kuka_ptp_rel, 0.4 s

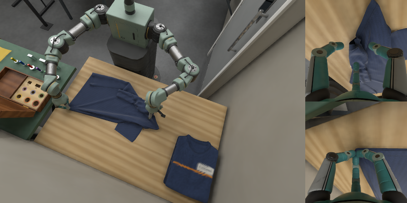R joints 91 25 -100 51 -112 81 49, 712 -242 822, 26 2 -97, -69 71 -17, 2, tips 0 -10 144, 8 4 143, -8 3 143. L joints 97 54 -91 90 -125 116 3, 524 356 895, 0 0 -100, 100 9 0, 69, tips 0 43 147, 37 -21 147, -37 -21 147. Torso joints 255. Base. Camera 774 414 1822, -32 -8 -94, -36 93 4

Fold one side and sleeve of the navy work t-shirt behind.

R: GRIP(0.0)
L: PTP_REL {A1 -2.13, A2 -0.23, A3 0.13, A4 -1.49, A5 -0.12, A6 -2.24, A7 -0.14}
L: GRIP(61.1)
L: SET_thumb({thumb_x 0.0, thumb_y -5.9, thumb_z 0.8})
L: SET_index({index_x -5.3, index_y 2.3, index_z -0.1})
L: SET_middle({middle_x 5.3, middle_y 2.3, middle_z -0.1})
